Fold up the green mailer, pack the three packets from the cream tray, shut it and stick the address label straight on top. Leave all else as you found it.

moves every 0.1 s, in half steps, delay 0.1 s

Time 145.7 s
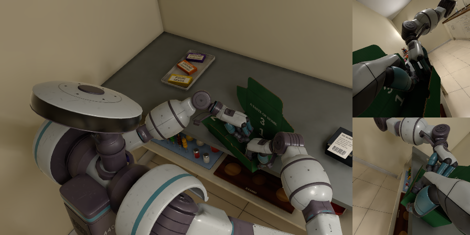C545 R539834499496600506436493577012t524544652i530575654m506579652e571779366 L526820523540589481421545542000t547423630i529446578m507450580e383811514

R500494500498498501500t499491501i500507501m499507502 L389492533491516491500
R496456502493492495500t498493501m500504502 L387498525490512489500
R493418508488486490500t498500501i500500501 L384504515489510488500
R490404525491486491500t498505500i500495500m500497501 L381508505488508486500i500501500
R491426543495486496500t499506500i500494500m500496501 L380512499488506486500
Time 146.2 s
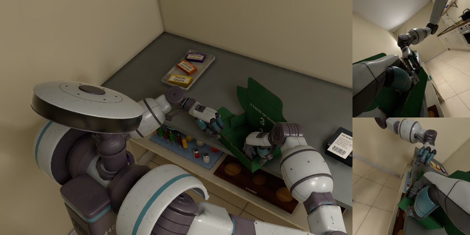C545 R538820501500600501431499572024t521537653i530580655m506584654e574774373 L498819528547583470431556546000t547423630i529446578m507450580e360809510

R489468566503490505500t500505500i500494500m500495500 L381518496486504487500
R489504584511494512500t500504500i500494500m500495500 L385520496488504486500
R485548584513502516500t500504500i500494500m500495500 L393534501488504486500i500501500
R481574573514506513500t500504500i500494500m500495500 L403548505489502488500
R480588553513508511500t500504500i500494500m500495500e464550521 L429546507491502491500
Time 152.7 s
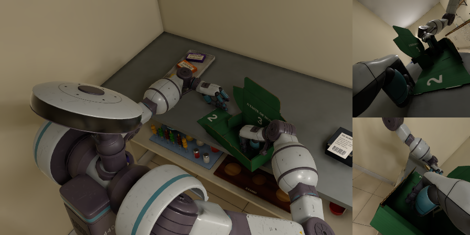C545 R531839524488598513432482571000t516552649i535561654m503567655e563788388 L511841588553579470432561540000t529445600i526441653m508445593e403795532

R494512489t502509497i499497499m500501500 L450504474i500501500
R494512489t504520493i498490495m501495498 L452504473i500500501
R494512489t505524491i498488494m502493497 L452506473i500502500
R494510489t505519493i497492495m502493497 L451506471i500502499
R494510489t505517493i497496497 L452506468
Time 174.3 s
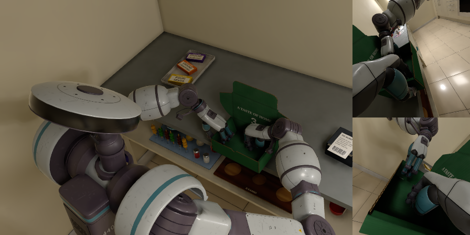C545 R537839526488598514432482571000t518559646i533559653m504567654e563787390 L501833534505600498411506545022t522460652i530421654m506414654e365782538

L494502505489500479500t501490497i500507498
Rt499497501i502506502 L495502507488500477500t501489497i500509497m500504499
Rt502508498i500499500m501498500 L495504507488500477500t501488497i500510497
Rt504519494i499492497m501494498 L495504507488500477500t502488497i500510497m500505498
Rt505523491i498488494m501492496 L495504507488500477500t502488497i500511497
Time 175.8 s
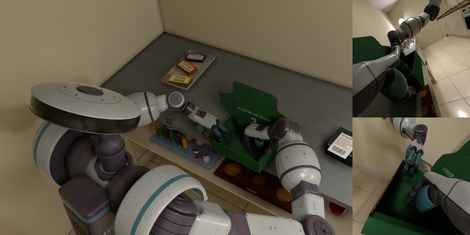C545 R537839525488598513432482572000t519563647i532558653m504567654e563787390 L500833534526596487415530544017t522457652i529422654m506417654e357785534

Rt499489503m500500501 L510502497513498529500t503477492i500518494
Rm500501501 L510504497513500529500
Ri502507502 L510504497516500530500t504475491
Rt498490503i503507502m500502502 L510506497516500530500
Rt498490502 L506506499
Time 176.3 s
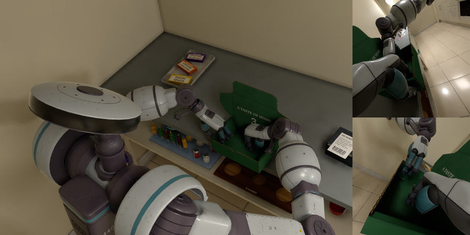C545 R537839526488598513432482571000t518561647i532558653m505567653e563787390 L501833534503600499411503546017t521460653i530425653m506419652e367781540

R503520496i503507502m499502502 L499506503497500499500t504472489i499513495
Rt497490502i503508502 L494506505488500481500
Rm499503503 L490506507486500473500
L490506507485500472500
L493506508485500472500
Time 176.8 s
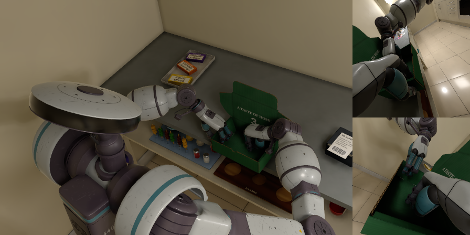C545 R537839525488598513432482571000t516553648i534559654m504567653e563787390 L500833534514599493412515545017t521457652i529423654m505418653e361783537

Ri501506501 L495506507485500472500t505475491i500517495
Rt502508498i500498499m500499500 L495506507484500470500
Rt504519494i499491496m501495498 L495506507487498475500e471516474
Rt505523492i498489494m501493497
Rt505520493i498493496m501493498 Lt504479492i500519493m501510496
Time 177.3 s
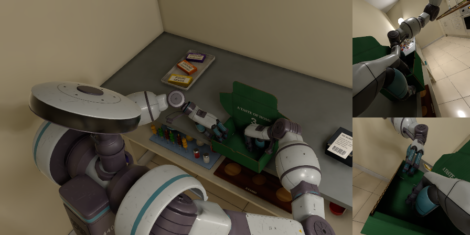C545 R537840525488598513432482571000t516558647i533552651m504567653e563787390 L499833535532593483417537543015t522454651i529422655m505416654e353786531

Rt506518493i497497497
Rt506517493i497496497m502492497
Rt505515494
Ri497494497m502491497
Rt504512495i497495497m501492497 L504502500503500505500
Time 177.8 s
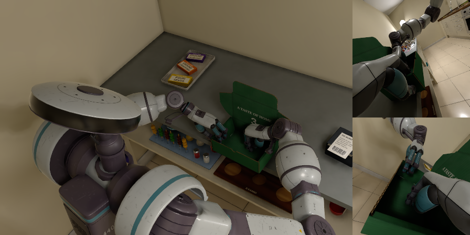C545 R537839525488598513432482572000t519564647i533554651m505568653e564787390 L499833535533593483417537542014t522454651i530423654m506418654e353786531

Rt502505498i497499500m501494499 L506502499506500512500
Rt501498501i498502502m501497500 L506502499509500518500
R502516499t501492503i500506503m501499501 L506502499510498520500
R498482501500502500500t501490503i501506502m500500501 L506502499511498521500
R495442503501502502500t500490502 L506502499509500522500
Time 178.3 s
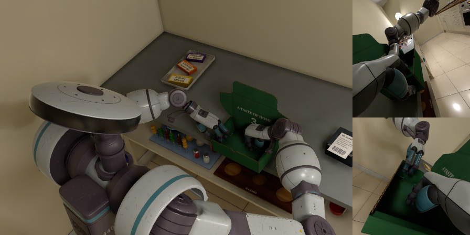C545 R537839525488598513433482572000t517561648i532558654m505568655e564787389 L500833534519598491413521544013t522455652i530424654m506419653e358782536

R487414509510508506500i502505501 L504502500508500520500
R480416513517512511500t500492502m500501500 L504504500510500520500i499515495m500506499
R472442510522516516500i503508502 L502504499507498514500
R472454512523516515500t500493502e491520464
R482474509517512511500 Lt504476491
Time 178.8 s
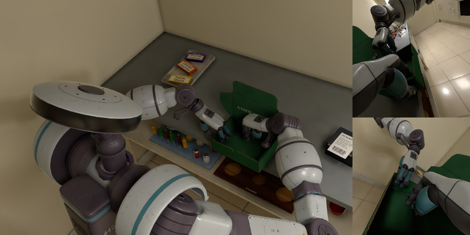C545 R533821528483595526441469574000t516557648i532556653m504569655e564788384 L500833535507600497411507545013t522457652i530426653m506420652e363781539

R491490505m500499500
hold
Rt502507497i501500500m501496498
Rt503518493i501493497m501492496
Rt503521491i500491496m501492496
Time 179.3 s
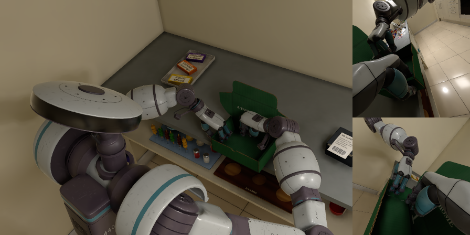C545 R531819529480593532445463575000t516558647i534553652m504567654e564788382 L500833535507600497411507545013t522457652i530426653m506421652e363781539

Rt502511496i500498500m501495498
R500504500t502502499i501506502m501497499
Rt501495501i501510503m500499500
R500504500t500492502i501510503m500499500
Rm500499500
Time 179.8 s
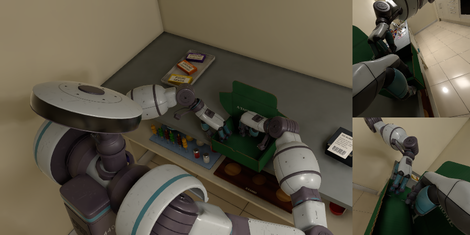C545 R531819529480593532445463575000t517555648i534561654m505568655e564788382 L500833535507600497411507545013t522457652i530426653m506421652e363781539

Ri499502501
Rt502508498i498494498m501497498
R507520496494496497500t502492502i498501501m500498500 L499506498500500504500t504475490i500513496m500504499
R522558491483490489500t501492503i498503501 L503506496504500512500
R534586487475486486500t501493503 L505506497506500517500
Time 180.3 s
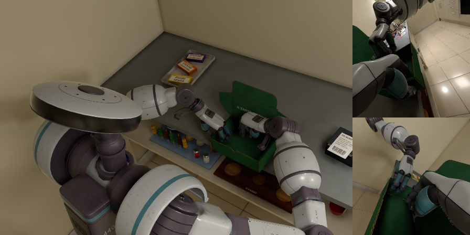C545 R534826528484596525440471575000t518546651i532563655m505566655e564788384 L500833535503600499411503545013t522457652i530426653m506421652e364780540

R532592488475486486500t501498501i499500500m501499500 L507506496508498520500
R524578490481490490500t501500501 L507506496508498520500
R512560494t501501501i500503501 L507506496510498520500
R505542497495498498500t501502501i499501500
R499532498497500499500t501501501 L500504500498500496500t504472489i499510496m500503499
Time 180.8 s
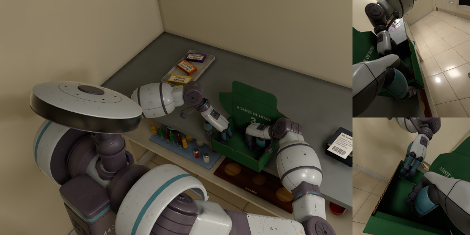C545 R539839525488598513434483573000t520551651i531565656m506565655e564787389 L501833534491599505411490544014t522459653i530428653m506421652e372779542

Rt500500501 L495504503488500481500
L494504505484500474500
Rt500499502 L494504505485500472500
Rm500499500 L496502505487500471500
Rt501499501i500497499 L497502504486500469500
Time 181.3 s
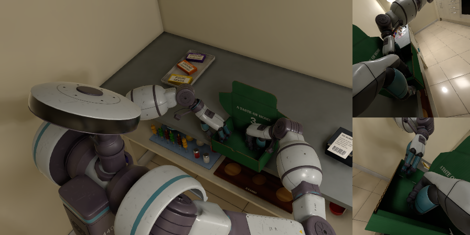C545 R539838525489599512435483574000t520552652i531566656m506565655e564787389 L499833534511599495411512544012t521456652i529426653m506420653e361781538

Rt502508497i499490496m500495498 L497502504484500470500
Rt503515494i499485494m501493496 L498502505484500470500t506476491i500513496m500505499
Rt504524489i498480491m501490495 L498502505486500469500
Ri498482491m501492495 L499500503489500474500
Rt504521490i498482492 L503500501494500483500t505480492i500514495m500506497
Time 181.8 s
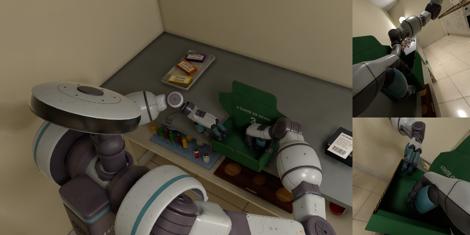C545 R538839525489599512434483574000t520556650i532563655m506562654e564787389 L498833535534593483417537541009t522452651i529426654m506420654e352786531

Ri497483492
Ri494487493
Ri494491496
Rt505519492i494490495
Ri495489494
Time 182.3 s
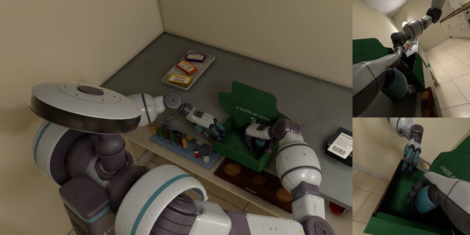C545 R538839525488598513435482574000t518558649i531559653m506564653e564788389 L498833535536592483418540541007t523452650i530428653m506421653e351787530

hold
Rt507519492i499486493 L509498500501500506500
L511498499506500515500
L511496499511500521500e521470532
R499520503 L510498497511500521500
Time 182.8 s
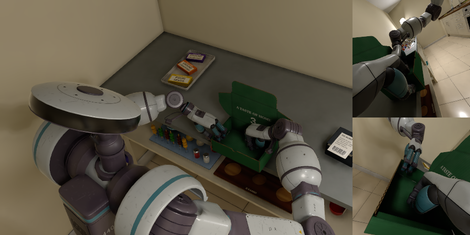C545 R538839525488598513435482574000t517558649i529560653m506564653e563788389 L499833535528595486415531542006t523452650i530428653m506422652e354784533

R496484505500500500500 L511498499511498521500t503479492i499513495m500506498
R488444508504502503500e514482497 L511500499509498522500
R481414515513506507500 L509500500510500524500
R473414514520508512500 L505500497511500521500i500515495
R469438509523510515500 L502502495507500514500
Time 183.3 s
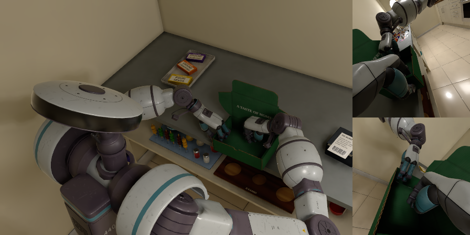C545 R535826528485597520438475574000t516558649i529560653m506565654e565785387 L500833535509599496411510544005t523451651i529428653m506423652e361780539

R473454509523510515500
R484476508516508510500
Lt503477491m500505499
Rt507513495i501489495m500492497
Rt506506498i501494498m500495498
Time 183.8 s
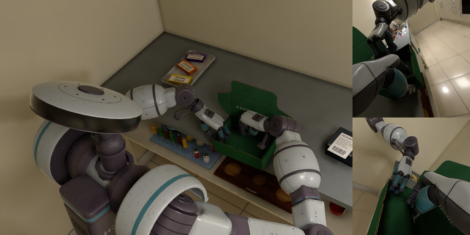C545 R531819530480593532444463574000t517558649i530560653m505565654e563789384 L500833535507600497411507544005t523452651i530429653m505424652e362779540

Rt504498500i501499500m500497499
Rt503491502i500504502m500500501 Li500516495m501506499
Rt502492502
Ri501504501m500501500 L498506496
Rt502495501 L495506496
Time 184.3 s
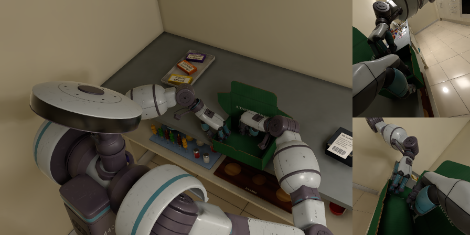C545 R531819530480593532444463574000t518551651i531564655m505565655e563789383 L500833535507600497411508544005t523452652i531429654m506425653e362779540

Rt501498500m500500499 Lt502476490i499515494
Rt502509497i499493498m501496499
Rt503520493i498486494m501492497
Rt504524490i498483492m501491496
Rt503515494i499492496m500496498
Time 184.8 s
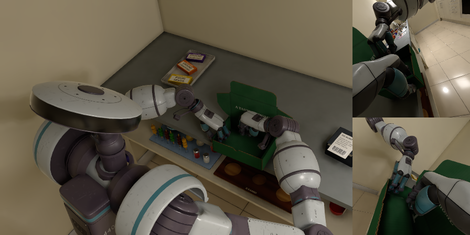C545 R531819530480593532444463574000t519556649i534559653m505562654e563789383 L499833535507600497410508544005t523452652i531429654m506425653e362779539

Rt514516493i498507502m500502501
Rt537526486i500544508m498534510
Rt552537473i505579496m495581503
Rt548545459i507597466m500604481
Rt518544453i503570463m504581467
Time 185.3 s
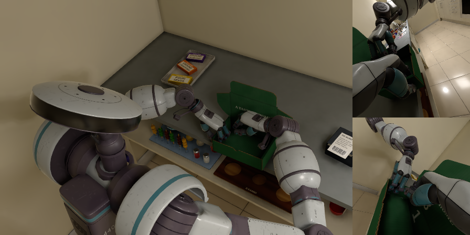C545 R531819530480593532444463574026t571595623i539640649m501644658e563789383 L499833535507600497410508544005t523452652i531429654m506425653e362779539

Rt502530468i499534474m505544469
Rt497515483m503511491
Rt499502499i498478516m501492506
Rt504487513i495417520m501434527
Rt495472526i493386479m501381497
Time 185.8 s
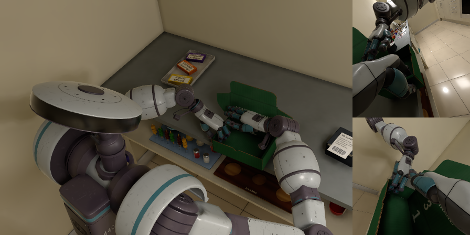C545 R531819530480593532444463574008t575621596i537638646m506662651e563789383 L499833535507600497410508544005t523452652i531429654m506425653e362779539

Rt477462529i493414438m501388443
Rt473471521i498466443m501440428
Rt479483511
Rt493494502i499500493
Rt498497500i500501495m500500492
